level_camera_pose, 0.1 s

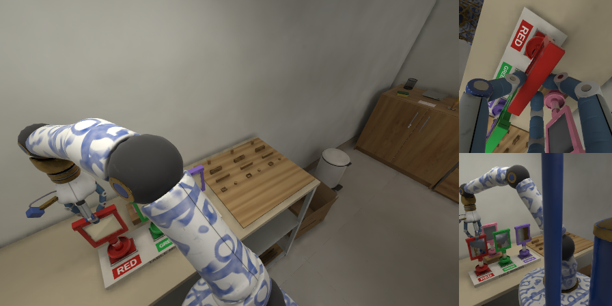R -392 503 322, 3 100 -8, -58 8 81, 21, tips 0 -21 147, 13 10 145, -13 10 145. Base. Camera 1618, 0 65 76, 100 0 0
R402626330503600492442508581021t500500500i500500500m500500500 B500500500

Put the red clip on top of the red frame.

R402626330503600492442508581033t500494499i510503501m490503501
